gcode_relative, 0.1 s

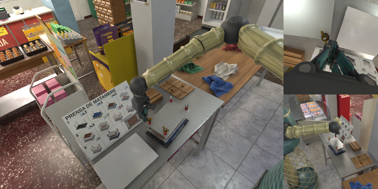R 716 -13 1034, -2 0 -100, 2 100 0, 0. Base. Camera 275 301 1722, 59 -43 -69, -65 -76 -8

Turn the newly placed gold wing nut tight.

G91 G1 X0.2 Y-18.5 Z0.0
